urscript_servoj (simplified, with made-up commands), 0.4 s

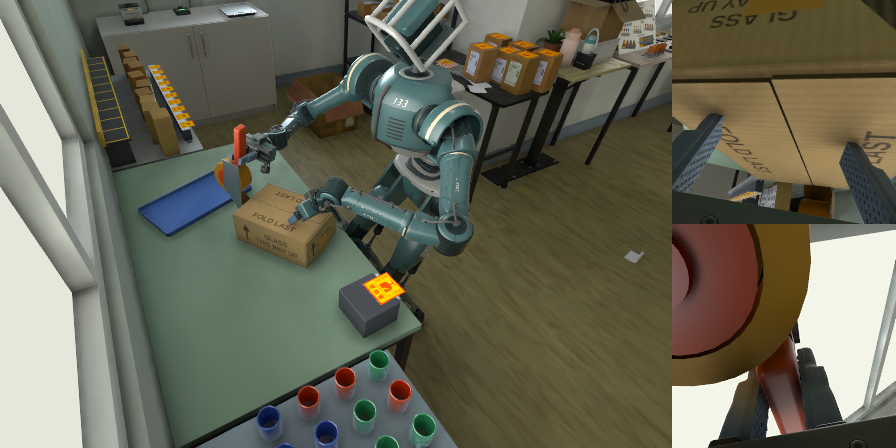R joints 42 40 -52 108 -26 -17 69, 584 -72 252, 80 57 17, -54 82 -18, 22. L joints 61 52 -65 111 92 -61 -28, 451 100 120, 13 -63 -76, 98 20 0, 90. Torso joints 324. Base. Camera 799 936 880, -36 -66 -66, -89 46 1
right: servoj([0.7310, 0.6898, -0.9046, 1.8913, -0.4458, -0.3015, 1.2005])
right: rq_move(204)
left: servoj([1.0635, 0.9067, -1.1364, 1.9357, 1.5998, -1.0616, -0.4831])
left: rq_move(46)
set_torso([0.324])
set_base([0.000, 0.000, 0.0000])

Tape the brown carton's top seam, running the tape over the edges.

right: servoj([0.7393, 0.6831, -0.9099, 1.9019, -0.4219, -0.3169, 1.2096])
right: rq_move(255)
left: servoj([1.0580, 0.9013, -1.1480, 1.9318, 1.5817, -1.0596, -0.4742])
left: rq_move(42)
set_base([0.000, 0.000, 0.0001])
